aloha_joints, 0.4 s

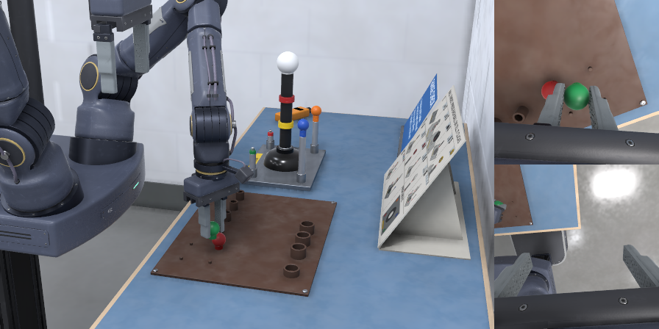R joints -6 2 -11 70 -20 106 -11, 366 -376 1228, 0 0 -100, 0 -100 0, 110. L joints -27 59 15 94 -40 49 38, 405 -84 834, 0 0 -100, -52 -86 0, 28. Torso joints 500. Base. Camera 774 -1291 1482, -22 90 -37, 97 24 1
[-0.476, 1.024, 0.267, 1.635, -0.699, 0.855, 0.660, 0.26, -0.100, 0.027, -0.192, 1.223, -0.357, 1.842, -0.197, 1.00, 0.500, 0.000, 0.000, 0.000]

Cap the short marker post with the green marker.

[-0.394, 0.923, 0.286, 1.746, -0.722, 0.843, 0.633, 0.17, -0.101, 0.026, -0.192, 1.225, -0.357, 1.841, -0.195, 1.00, 0.501, 0.000, 0.000, 0.000]
